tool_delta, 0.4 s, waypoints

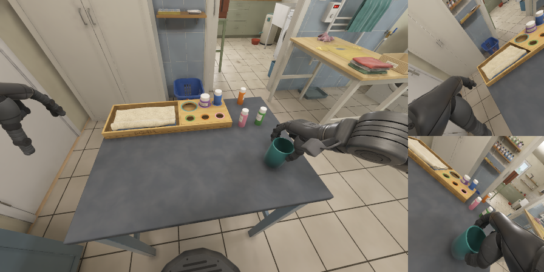R 253 359 284, -3 99 12, -25 -12 96, 57, tips 15 9 124, 24 82 125, 6 82 125, -10 41 57, -22 41 52. L -353 246 237, 0 100 0, 16 0 -99, 96, tips 15 12 123, 23 -105 124, 6 -106 126, -10 -40 66, -21 -39 60. Base. Head -9 37. Camera 448, 2 74 67, 100 -3 0

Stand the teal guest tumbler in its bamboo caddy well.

R536564478500500500486t502518498i499491499m500490498r500501499l500500500 L500500500500500500500t500500500i500499501m500500500r500500500l500500500 B500500500
